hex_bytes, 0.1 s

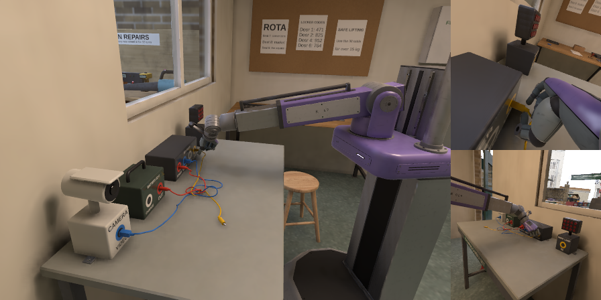R -107 474 1160, -38 92 9, 22 0 97, 6, tips 17 30 104, 18 66 105, 6 36 87, -9 32 79, -18 32 70. Base. Camera 514, 1 37 93, 100 -3 0

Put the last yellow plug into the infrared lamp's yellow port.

7EC7F07B3800800800EE8800800800800800800800800800800800800800800800800800800
